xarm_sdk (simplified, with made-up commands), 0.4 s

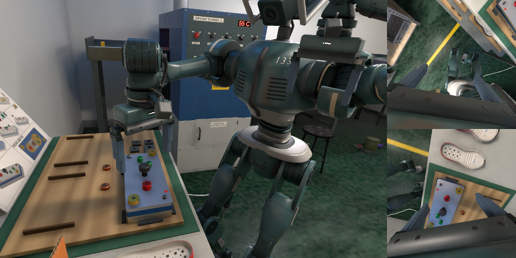R 537 -19 188, -1 0 -100, 100 5 -1, 110. L 215 193 334, 0 0 -100, 0 -100 0, 110. Base. Camera 772 347 444, -66 -63 -40, -71 70 6
right.set_servo_cartesian([536.8, -18.9, 188.5, -179.7, 0.1, 92.8])
right.set_gripper_position(850)
left.set_servo_cartesian([214.6, 192.5, 333.8, 179.8, 0.0, 0.1])
left.set_gripper_position(850)
base.move(0.0, 0.0, 0.0)

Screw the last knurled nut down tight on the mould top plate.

finish()
